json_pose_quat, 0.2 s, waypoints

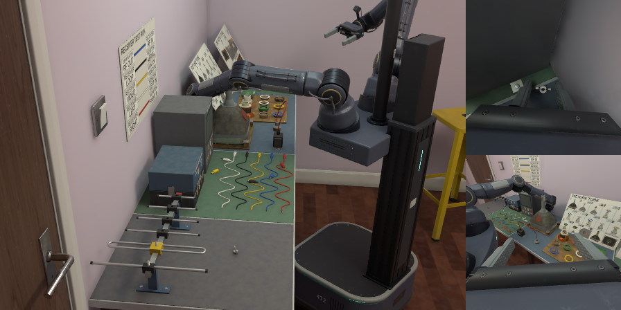R 384 -280 358, 24 93 -28, 97 -23 7, 110. L 608 494 25, -11 63 -77, 99 16 0, 43. Base. Camera -943 1768 958, 62 -64 -45, -72 -70 1
{"right": {"position": [0.384, -0.280, 0.358], "rotation": [0.349, -0.615, -0.513, -0.487], "gripper": 0.110}, "left": {"position": [0.608, 0.494, 0.025], "rotation": [0.262, -0.609, -0.716, -0.220], "gripper": 0.043}, "base": [0.000, 0.000, 0.000]}

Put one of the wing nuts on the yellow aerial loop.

{"left": {"position": [0.608, 0.495, 0.021], "rotation": [0.261, -0.609, -0.716, -0.221]}}
